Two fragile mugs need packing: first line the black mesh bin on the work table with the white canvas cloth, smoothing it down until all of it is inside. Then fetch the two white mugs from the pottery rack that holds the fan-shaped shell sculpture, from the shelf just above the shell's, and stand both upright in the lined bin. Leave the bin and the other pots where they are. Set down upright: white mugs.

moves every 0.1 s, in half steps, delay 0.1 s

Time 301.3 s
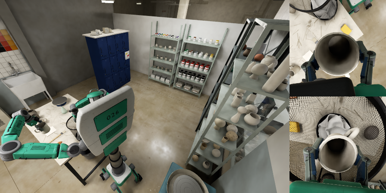C539 R309782481487599509555500584064e391703511 L260741424527595515548500412078e289695343

R505602502e478570489
R505602502e481568486
R504598500e481572483
R504590500e486570483
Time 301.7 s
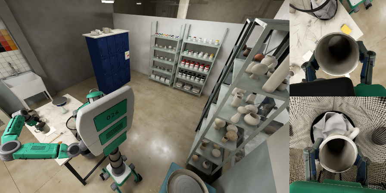C539 R309805481487599509555500584064e387716509 L260741424527595515548500412078e289695343

R504576500
R504562500
R504540500
R506526499
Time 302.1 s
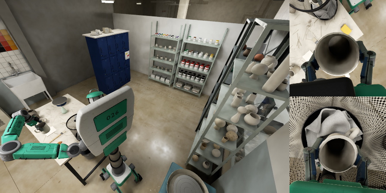C539 R309823481487599509555500584064e385728507 L260741424527595515548500412078e290695343

R501516502
R497514499
R489506497502502503500
R484500495
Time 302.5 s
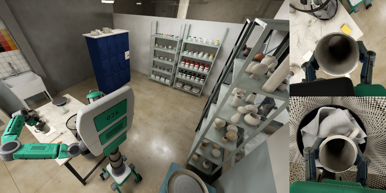C539 R308829481487599509554500584064e385732505 L260741424527595515548500412078e290695343

R481496495503500505500
R481496495
R479496496503500505500
R479496496503500505500
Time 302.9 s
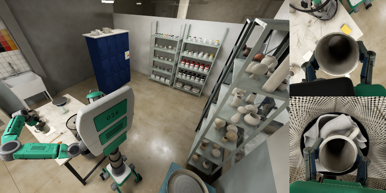C539 R304829480484598510555500584064e383735501 L260741424527595515548500412078e289695343

R480496497503500505500
R484498495503500505500
R490502494509500511500e497518481
R499504494511500517500e500510496
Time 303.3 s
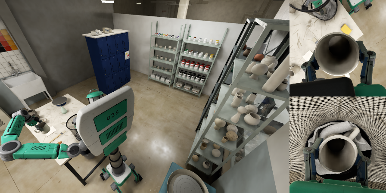C539 R299829479481597512555500583064e382737496 L260741424527595515548500412078e290695343

R504502495507500512500
hold
hold
R503502501
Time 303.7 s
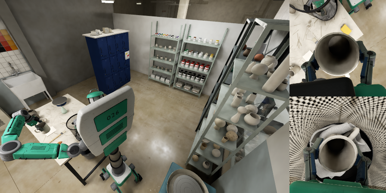C539 R298830478475595517555500583064e382737496 L260741424527595515548500412078e289695343

R504502500
R514502504
R524502510
R530502513
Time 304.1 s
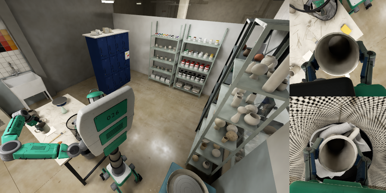C539 R299830478474595517555500583064e382736497 L260741424527595515548500412078e289695343

R535502513
R536502512
R534502511
R523502508
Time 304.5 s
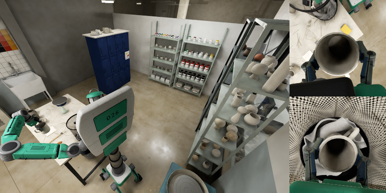C539 R304830480473595517555501583064e384732502 L260741424527595515548500412078e289695343

hold
R508502502
hold
hold
R504496500
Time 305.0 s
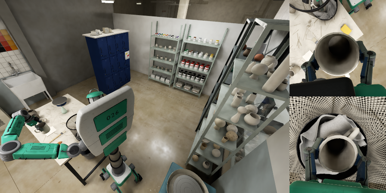C539 R306830481474595517555501583064e384730504 L260741424527595515548500412078e289695343

R502492499
R494492497
R487494493
R483494491
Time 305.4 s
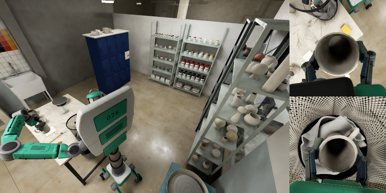C539 R304829481474595517555500583064e384730503 L260741424527595515548500412078e289695343

R482494492
R483494494
R485496494
R490500494
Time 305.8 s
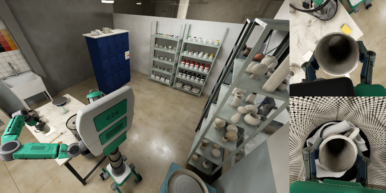C539 R300829479475595517555500583064e382733499 L260741424527595515548500412078e289695343

R495504496
hold
hold
hold
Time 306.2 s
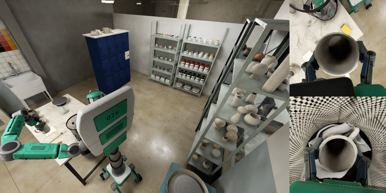C539 R298830478475595517555500583064e382736497 L260741424527595515548500412078e289695343

R503502501500500500522
hold
hold
hold
hold
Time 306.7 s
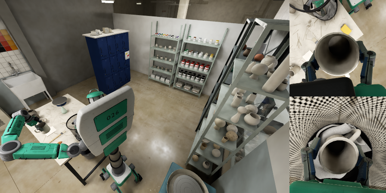C539 R298830478475595517555499583085e382736496 L260741424527595515548500412078e289695343

hold
hold
hold
hold
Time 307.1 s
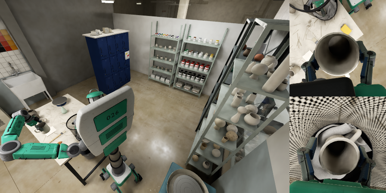C539 R298830478475595517555500583087e382736496 L260741424527595515548500412078e289695343

R504456500e502484508
R504416500
R508396502499500498500
R513400499495500496500
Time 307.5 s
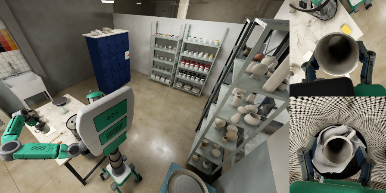C539 R298820478475595517555500583087e382730499 L260742424527595515548500412078e290695343

R521410500490500485500e507468517
R528418501484500475500
R533424502482500471500
R532424500480500472500
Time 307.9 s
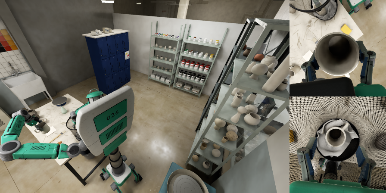C539 R302802478486599509555500583087e385720504 L260741424527595515548500412078e289695343

R534422499479500470500
R534426499482500471500
R524452498488500482500e493506488
R511480499e491518489
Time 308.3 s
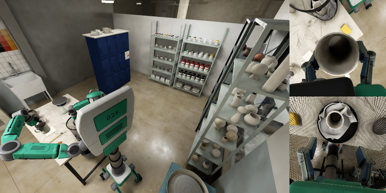C539 R308787478505600496555500584087e386715505 L260741424527595515548500412078e289695343

Re493516488
hold
hold
R506452499
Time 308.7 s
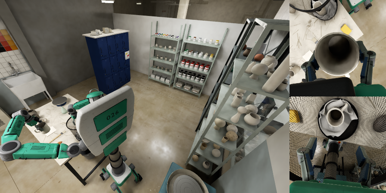C539 R308786478507600495555501583087e386716506 L260741424527595515548500412078e289695343

R507406501
R508382502e504452486
R512388505e504460486 L512494505
R526396518503500501500e516454505 L537498530
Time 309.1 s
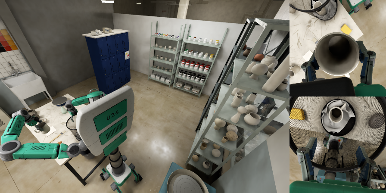C539 R309768478507600495555500584087e387708505 L260741424527595515548500412078e289695343

R543406533504500503500 L567502559
R566430553505500509500 L587504575
R581456567507500512500 L591502578
R590474571507498512500e578464583 L588502577500502500500
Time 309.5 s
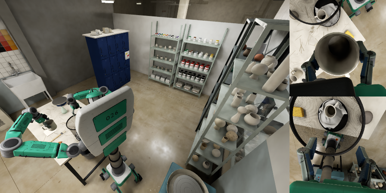C539 R318751486502600499555500584087e396695514 L273743436527595515548500412078e290692348

R590484571507498512500e579476577 L586502573e498490554
R587488571509500511500e584480570 L584504573e500492557
R586490569508500510500e587484562 L583506571e503490563
R587488566508498510500e591488557 L583504571e507488567
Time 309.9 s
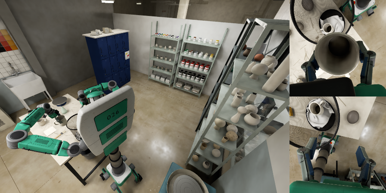C539 R336748501493600504554500584087e416687531 L291744452527595514547500412078e290688359

R588488568509498511500e596492554 L583504571
R587488571509500511500e599498550 L584504573502502499500
R587488571506500510500e602504544 L584504573
R587490571508500510500e606510539 L584504573
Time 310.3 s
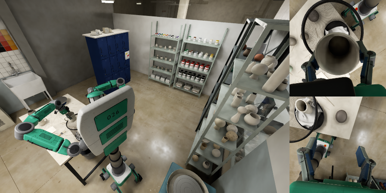C539 R354746516484598510554500584087e438684543 L308746467527595514547500411078e293685373

R582490565508500510500e600514532 L579502568
R554492539506500506500 L553500542
hold
R498496497 L497496495
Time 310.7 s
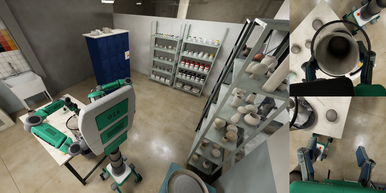C539 R368745528477596514553501585087e458686550 L322748480527595514547500411078e297683387

hold
hold
R502496495500500500500
L503496496
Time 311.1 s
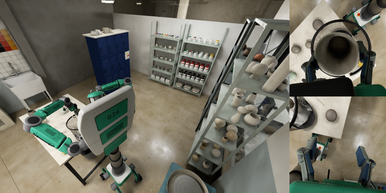C539 R367745527478597514553500585087e458686550 L320748479528595515547500412078e297683387

L502496495
hold
R501498497
hold
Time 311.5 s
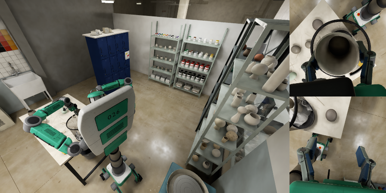C539 R368745527478597514553500585087e459686550 L321748479527595514547500411078e297683387

hold
L501540497
L501584497
L501606497
L498602497e483548523
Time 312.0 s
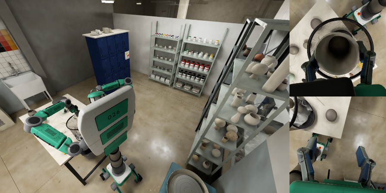C539 R368745527478597514553500585087e459686550 L321757479528595514546500411078e296686388

L500600496e483552523
L500600496e487552526
L501600497501500502500e490554531
L501602497
